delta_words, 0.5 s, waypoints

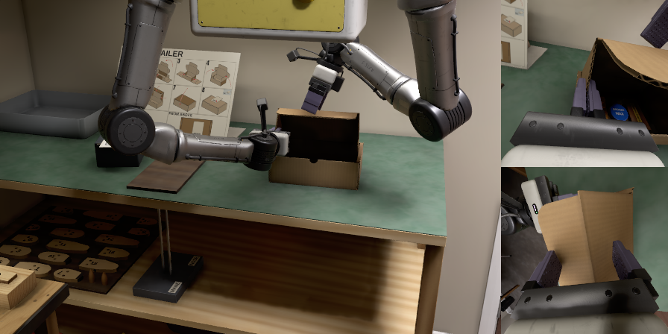R 156 423 1416, -37 92 -8, 24 18 95, 85. L 63 509 1427, 26 11 96, 96 2 -26, 2. Base. Camera 1468, 0 39 92, 100 1 0

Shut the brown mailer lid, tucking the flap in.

R right 0 tipaway 0 L left 2 up 1 near 6 tipaway 0 open 16 B500500500
